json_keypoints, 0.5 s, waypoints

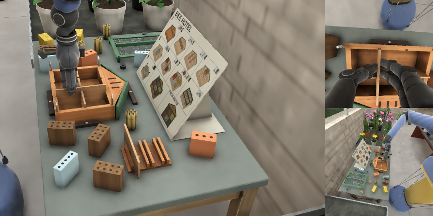R 496 -421 85, 0 8 -100, 17 98 8, 0, tips 0 -12 176, 15 10 178, -15 10 177. Base. Camera 281 -1409 754, 40 69 -60, 89 -45 7
{"arm": {"points": [496.3, -430.2, 204.7, 494.7, -430.8, 84.3, 498.1, -411.1, 85.8], "thumb": [0.0, -12.1, 175.7], "index": [15.2, 9.9, 177.6], "middle": [-15.2, 10.4, 177.3]}, "base": [0.0, 0.0, 0.000]}

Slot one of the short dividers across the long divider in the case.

{"arm": {"points": [496.3, -430.1, 192.7, 494.7, -430.8, 72.3, 498.1, -411.1, 73.8], "thumb": [0.0, 11.8, 162.7], "index": [15.2, -9.2, 168.9], "middle": [-15.2, -6.9, 169.1]}, "base": [-0.1, 0.7, 0.000]}
